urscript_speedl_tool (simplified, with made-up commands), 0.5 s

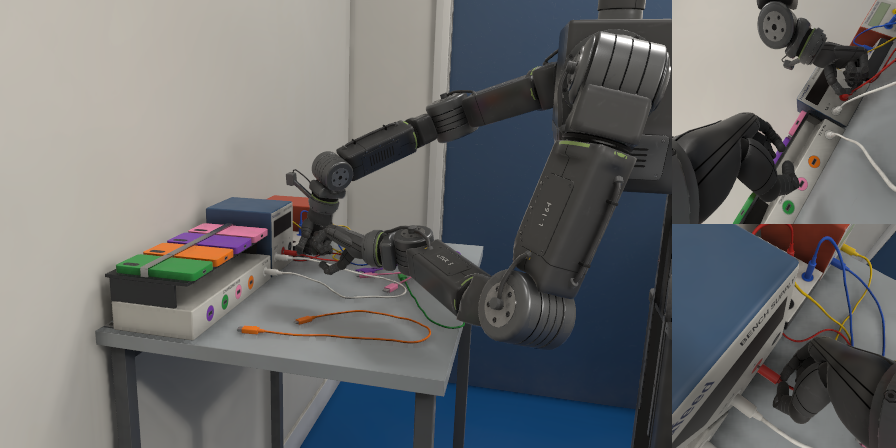R -77 402 1340, -43 79 -45, 16 55 82, 0, tips 13 31 90, 16 44 93, 5 38 53, -9 36 47, -18 35 43. L -35 352 1147, -75 64 17, 48 71 -52, 6, tips 15 -26 90, 15 -53 92, 6 -36 62, -8 -34 55, -18 -32 50. Base. Camera 1255, 0 24 97, 100 -1 0

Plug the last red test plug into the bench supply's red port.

right: speedl(in_tool([0.005, 0.004, -0.001, 0.00, 0.00, 0.00]), a=5)
right: rq_move(255)
right: set_thumb([0.000, 0.000, 0.000])
right: set_index([0.000, 0.000, 0.000])
right: set_middle([0.000, 0.000, 0.000])
right: set_ring([0.000, 0.000, 0.000])
right: set_little([0.000, 0.000, 0.000])
left: speedl(in_tool([0.000, 0.000, 0.001, 0.00, 0.00, 0.00]), a=5)
left: rq_move(235)
left: set_thumb([0.000, 0.000, 0.000])
left: set_index([0.000, 0.000, 0.000])
left: set_middle([0.000, 0.000, 0.000])
left: set_ring([0.000, 0.000, 0.000])
left: set_little([0.000, 0.000, 0.000])
set_base([0.000, 0.000, 0.000])
